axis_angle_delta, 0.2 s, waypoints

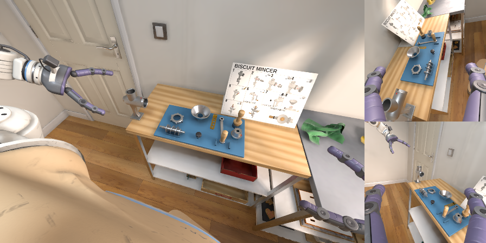R 319 -122 376, 22 97 -7, 97 -21 9, 126, tips 0 -74 146, 0 74 147. L 257 468 370, 63 -60 -50, -77 -54 -32, 126, tips 0 75 146, 0 -74 147. Base. Head 34 49. Camera 79 45 659, 55 37 -75, 56 -83 0

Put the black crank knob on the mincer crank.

right position: 0.0 0.0 -2.5
left position: 0.0 0.0 -2.5
